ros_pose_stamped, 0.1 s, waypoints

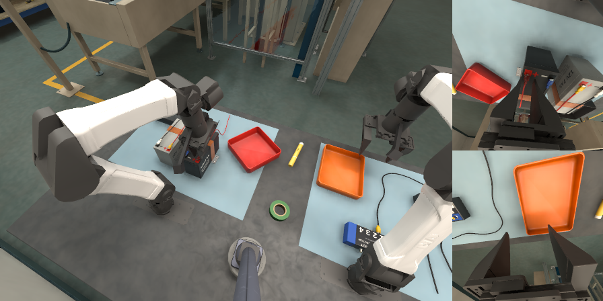R 399 -293 116, 1 -2 -100, 4 100 -2, 75. L 214 232 111, 20 -3 -98, 6 100 -1, 21. Camera -92 25 634, 55 20 -81, 34 -94 0
right_pose: {position: {x: 0.3989, y: -0.2932, z: 0.1157}, orientation: {x: 0.018, y: 1.000, z: -0.010, w: 0.006}}
right_gripper: {position: 0.0750}
left_pose: {position: {x: 0.2136, y: 0.2316, z: 0.1111}, orientation: {x: 0.029, y: 0.994, z: -0.010, w: 0.103}}
left_gripper: {position: 0.0214}

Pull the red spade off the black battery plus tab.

left_pose: {position: {x: 0.2130, y: 0.2301, z: 0.1086}, orientation: {x: 0.029, y: 0.994, z: -0.010, w: 0.102}}
left_gripper: {position: 0.0164}
